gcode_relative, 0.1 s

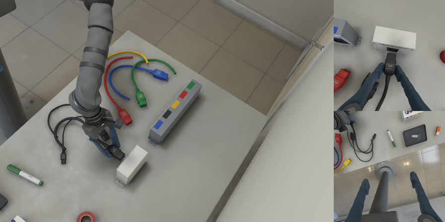R 385 -157 1164, 0 0 -100, 0 -100 0, 124. L 709 59 874, 42 6 -90, 13 -99 0, 32. Camera 1089 -325 2048, -25 47 -85, 74 66 14

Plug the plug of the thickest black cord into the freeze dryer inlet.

T2 G91 G1 X0.0 Y0.0 Z0.0 A0.0 B0.0 C0.0 S22.9
